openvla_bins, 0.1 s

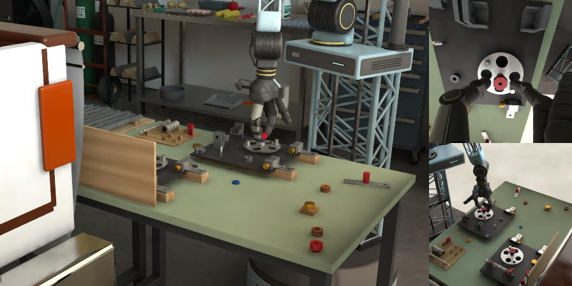R 154 -36 1986, -2 95 32, 51 -26 82, 39, tips 0 -32 176, 30 123 158, 0 30 178, -30 122 159. Base. Camera 674, 2 -95 -32

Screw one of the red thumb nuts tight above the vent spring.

128 128 128 128 128 128 41 128 131 128 128 128 128 128 125 128 128 128 128 128 128 128
